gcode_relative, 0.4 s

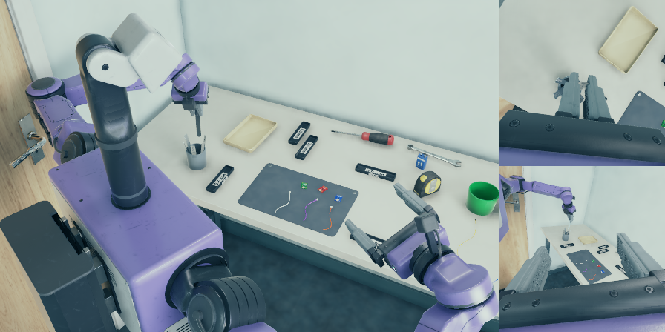R 368 -278 431, 20 98 -7, 91 -16 38, 94. L 472 480 192, 32 31 -89, 72 -69 2, 12. Base. Camera -192 -686 1104, 45 62 -65, 79 -61 -3

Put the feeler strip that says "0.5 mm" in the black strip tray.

T2 G91 G1 X23.6 Y-89.5 Z-5.8 A-9.9 B2.8 C9.7 S8.2
